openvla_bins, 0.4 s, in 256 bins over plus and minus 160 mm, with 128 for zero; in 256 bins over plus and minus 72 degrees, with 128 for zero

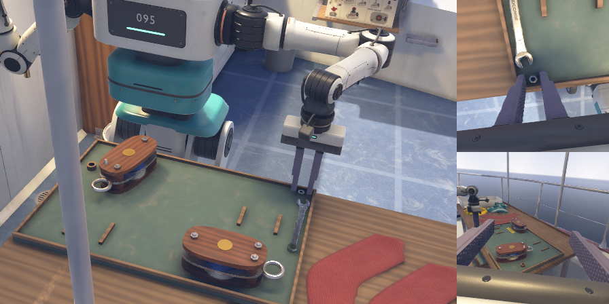R -493 -358 1197, 61 55 -57, -79 36 -49, 128. L 170 78 1188, -8 81 58, -96 -21 17, 24. Base. Camera 770, 8 -81 -58

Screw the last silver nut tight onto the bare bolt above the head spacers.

128 128 128 128 128 128 255 127 136 134 128 128 128 48 128 128 128
